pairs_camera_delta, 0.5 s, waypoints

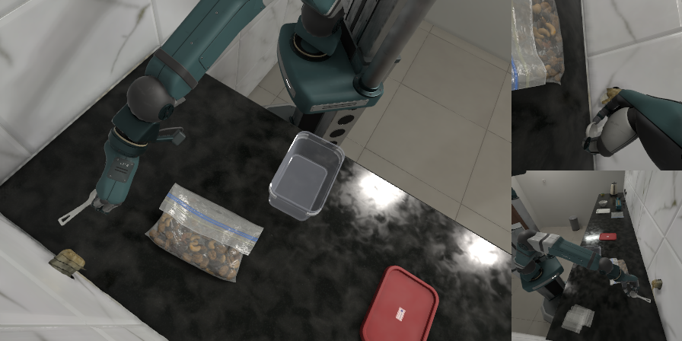R -303 49 642, -64 29 71, -9 89 -44, 18, tips 15 23 125, 15 69 125, 6 44 70. Camera 717, 11 -43 -90

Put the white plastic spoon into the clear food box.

position x=+130 y=-44 z=-28 rotation rx=-2.4 ry=+0.9 rz=-4.2 grip=-15 thumb thumb_x=+0 thumb_y=+5 thumb_z=-1 index index_x=+0 index_y=-4 index_z=-1 middle middle_x=+0 middle_y=+0 middle_z=+0
